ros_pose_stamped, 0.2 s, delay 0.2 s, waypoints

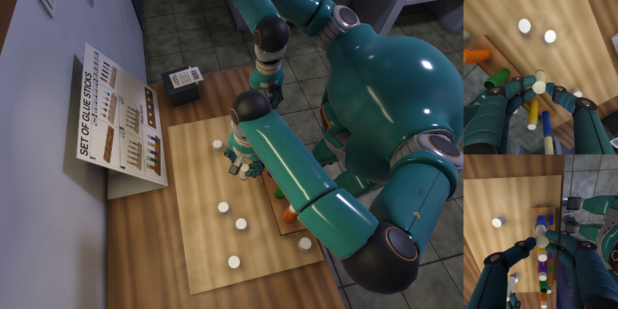R 356 -72 188, 0 0 -100, -100 -2 0, 13, tips 0 -15 145, 12 15 146, -12 14 146. L 455 102 173, 2 -1 -100, 77 -63 2, 13, tips 0 15 145, 12 -15 146, -12 -15 146. Base. Camera 545 392 780, -9 -48 -87, -98 22 -1
right_pose: {position: {x: 0.3561, y: -0.0723, z: 0.1877}, orientation: {x: -0.715, y: 0.699, z: 0.002, w: 0.001}}
right_gripper: {position: 0.0130}
right_thumb: {thumb_x: 0.0000, thumb_y: -0.0154, thumb_z: 0.1447}
right_index: {index_x: 0.0115, index_y: 0.0155, index_z: 0.1459}
right_middle: {middle_x: -0.0115, middle_y: 0.0140, middle_z: 0.1465}
left_pose: {position: {x: 0.4548, y: 0.1018, z: 0.1729}, orientation: {x: 0.904, y: 0.428, z: 0.005, w: 0.009}}
left_gripper: {position: 0.0132}
left_thumb: {thumb_x: 0.0000, thumb_y: 0.0153, thumb_z: 0.1451}
left_index: {index_x: 0.0115, index_y: -0.0153, index_z: 0.1463}
left_middle: {middle_x: -0.0115, middle_y: -0.0146, middle_z: 0.1460}
base: {forward: 0.0000, left: 0.0000, turn_left: 0.000}

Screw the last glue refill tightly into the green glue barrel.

right_pose: {position: {x: 0.3560, y: -0.0722, z: 0.1888}, orientation: {x: -0.715, y: 0.699, z: 0.002, w: 0.001}}
right_gripper: {position: 0.0007}
right_thumb: {thumb_x: 0.0000, thumb_y: -0.0029, thumb_z: 0.1398}
right_index: {index_x: 0.0115, index_y: 0.0046, index_z: 0.1420}
right_middle: {middle_x: -0.0115, middle_y: 0.0032, middle_z: 0.1423}
left_pose: {position: {x: 0.4072, y: 0.1261, z: 0.1929}, orientation: {x: 0.770, y: 0.638, z: -0.002, w: 0.005}}
left_gripper: {position: 0.0000}
left_thumb: {thumb_x: 0.0000, thumb_y: 0.0015, thumb_z: 0.1392}
left_index: {index_x: 0.0115, index_y: -0.0037, index_z: 0.1416}
left_middle: {middle_x: -0.0115, middle_y: -0.0045, middle_z: 0.1421}
base: {forward: 0.0000, left: -0.0005, turn_left: 0.000}
